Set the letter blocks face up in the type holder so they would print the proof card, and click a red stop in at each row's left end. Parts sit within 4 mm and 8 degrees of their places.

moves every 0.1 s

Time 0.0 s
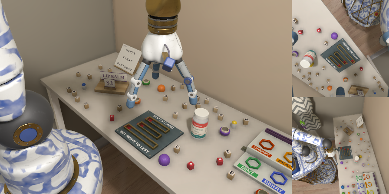C534 R506580371500600501409499541142t500418647i571541647m429541647e439490335

hold
R498501506t500506500i495497500m505497500
R494502516t500512500i490494500m510494500
R485506530499498500500t500511500i490494500m510494500
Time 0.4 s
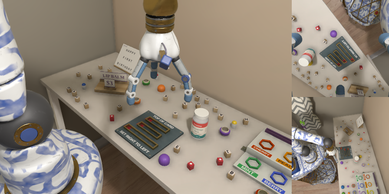C534 R505580374500600501409499541135t500424647i566538647m434538647e439490336

R475512543499496500500t500509499i491495499m509495499
R466517548500495500500t500506500i491495500m509495500
R458520546501494500500t500505500i490495500m510495500
R455521544501493500500t500506500i490494500m510494500
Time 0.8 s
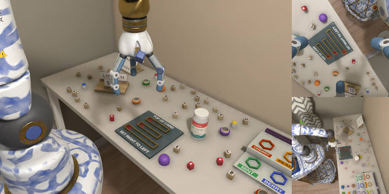C534 R489588395500600499406501534108t500435647i552530647m448530647e441490340

R455523544501492500500t500507500i490494500m510494500
R456525545501492501500t500508500i490494500m510494500
R458526546501492501500t500508500i490494500m510494500
R460527548502492501500t500508500i490494500m510494500
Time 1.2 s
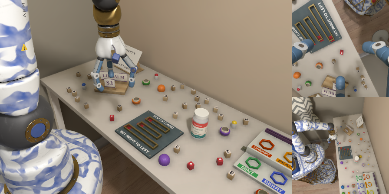C534 R470599414501600499402501522083t500445647i541523647m459523647e447491350

R461528548502493501500t500508500i490494500m510494500
R462529547501493501500t500509500i489494500m511494500
R462531546501492501500t500510500i489494500m511494500
R462532546501492501500t500512500i489494500m511494500
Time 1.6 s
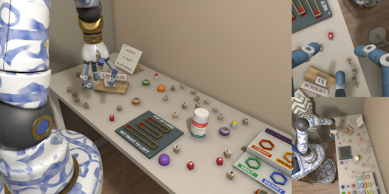C534 R454612434500600499401500511057t500456647i528516647m472516647e453497369

R463534545501493500500t500512500i489494500m511494500
R465536544502493500500t500512500i495497500m505497500
R466539542502493500500t500513500i495497500m505497500
R470538537501494500500t500513500
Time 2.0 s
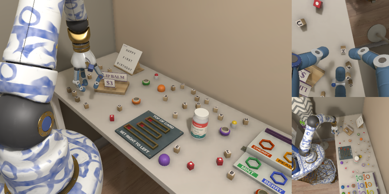C534 R439627453500600499400500501035t500472647i520512647m479512647e452510391

R475536530501496500500t500503499i493496498m507496498
R484529520501498501500t500511495i483490491m517490491
R492519511t500502499i498499499m502499499
R497509505t500509498i494496497m506496497
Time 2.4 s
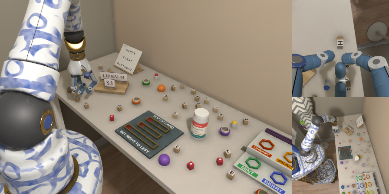C534 R433638460500600499400500498014t500480644i511506643m489506643e449521403

Rt500496502i509505504m491505504
R501500500501500500500t500498502i507504503m493504503
hold
hold
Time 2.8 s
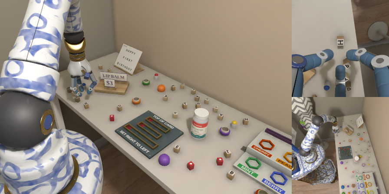C534 R433638461500600500400500498026t500478647i518510646m482510646e448521403

hold
R501503498500499500500t500498500i502501500m498501500
R502507496500498500500
R502512496500498500500
R502517496500498500500
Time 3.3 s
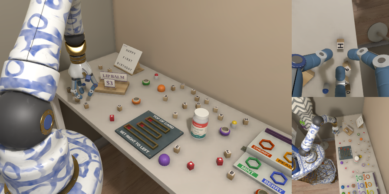C534 R433640460500600500400500496030t500477647i519511646m480511646e449522404

R501523497
R500525499
R500520500
R500512500
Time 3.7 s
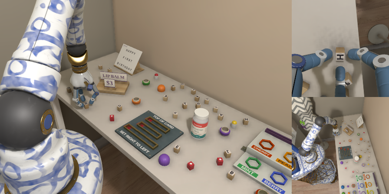C534 R434651459500600500400499495030t500476647i520511646m480511646e449528408

R500505500
R500501500
hold
hold
R500501501500501500500t500506500i496497500m504497500
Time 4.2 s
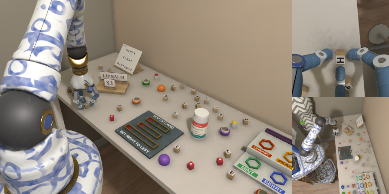C534 R434652459500600500400500495030t500476647i520511646m480511646e449529408

R499502501t500511500i491495500m509495500
R499501501500501500500t500512500i490494500m510494500
Rt500502499i497498499m503498499
Rt500503497i494496496m505498497
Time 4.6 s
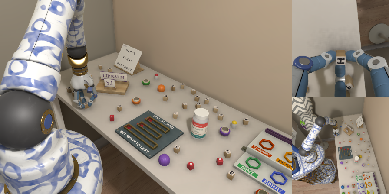C534 R433652459500600500400500496015t500484647i514509647m488507646e448529409

Ri494495495
Rt500507497i493494496m505497497
Rt500507498i495494497m504498498
Rm503498499
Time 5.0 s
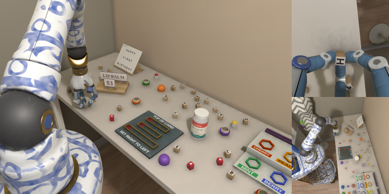C534 R433653459500600500400500496013t500484646i513509646m490506644e448529409

R500498500t500504499i497495499m501499500
R500491500i497494498
R503482498t500505498
R519477491500499500500
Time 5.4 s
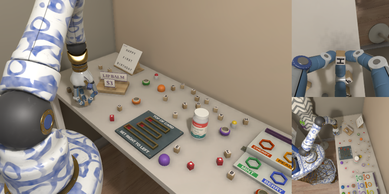C534 R435647459500600500400500496013t500484647i514509647m490506645e449526407

R537477483
R550482478500497500500
R554488475500495500500i495494497m502499499
R556492474499495500500t500506498i495493497m502498499
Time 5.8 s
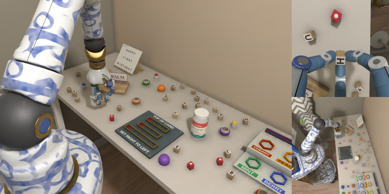C534 R456641449500600501400500491013t500484647i514509647m490506645e460518397

R557494474499495500500
R557496475500495500500
R557498474500496499500
R557500474499496499500m502499499
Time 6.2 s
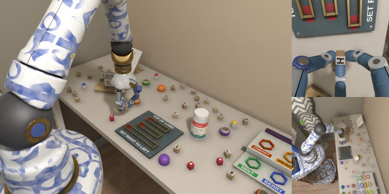C534 R481639438500600500401500484013t500484647i514508647m490505645e474515387

R557501474499495500500t500505498i496494498m501500500
R556503474500495500500
R555504475500496499500i495494497
R547506478500497499500
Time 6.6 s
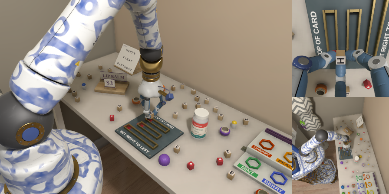C534 R505641427500600500403500477013t500484647i514508647m490506645e486516378

R538508482500498500500
R525507488
R513505494t500506497m501498499
R505502498i494493496
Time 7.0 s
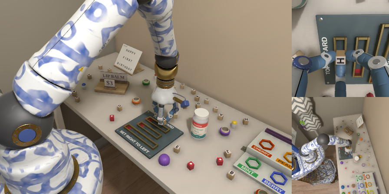C534 R514643422499600500403499476013t500484647i514508647m490506645e493520374

R502501499500500499500
R500500500
hold
hold
hold
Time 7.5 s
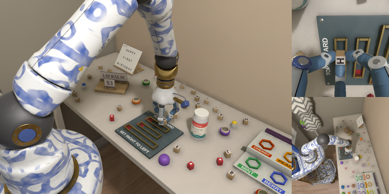C534 R514644422500600500403500476013t500484647i514508647m490505645e493520374

R502500497500498500500
R503501495500497500500
R502504497
R500507499
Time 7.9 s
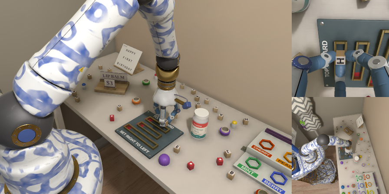C534 R515644421500600500404500473013t500484647i514508647m490505645e494520374

R500510499
R501511499
R502508499
R501506499
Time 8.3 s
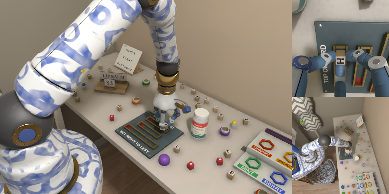C534 R515648421500600500404500473013t500484647i514508647m490505645e495522375

R500504499
R500503500
hold
hold
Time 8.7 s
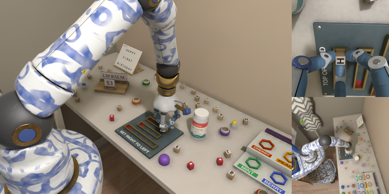C534 R515650421500600500404500473013t500484647i514508647m490505645e496523376

Rt500504498i496495497m501500499
Rt500502499i499498499m500500499
Rt500499500i501500500m499500500
Rt500499500i501501500m499501500
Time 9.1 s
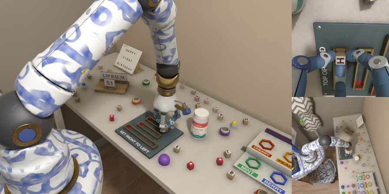C534 R515650421500600500404500473015t500483647i515509647m490505645e496523376

Rt500498500i502501500m498501501
Rt500498500i502501500m497502501
Rt500496500i504502500m495503501
Ri504502500m494503501
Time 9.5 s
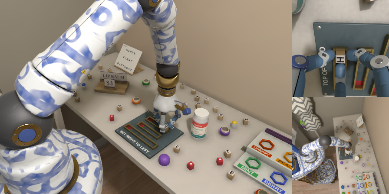C534 R515650421500600500404500474022t500480647i517510647m486508646e496523376

Rm495503501
Ri501500500
R500498500
R500490500m499501500
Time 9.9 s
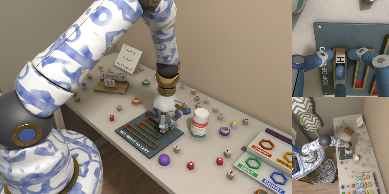C534 R515649421500600500404500474027t500478647i519511646m482510646e496523375

R497482501
R482479510500498500500
R465479521500497500500
R453484529499494500500
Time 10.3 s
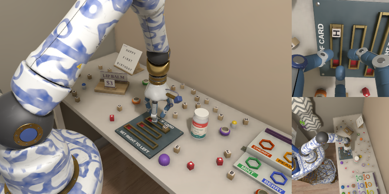C534 R505641426500600500404500470027t500478647i519511646m482510646e490517375

R448490531499491500500
R447494532500490501500
R446496532500489501500e476500522
R446497532500489501500
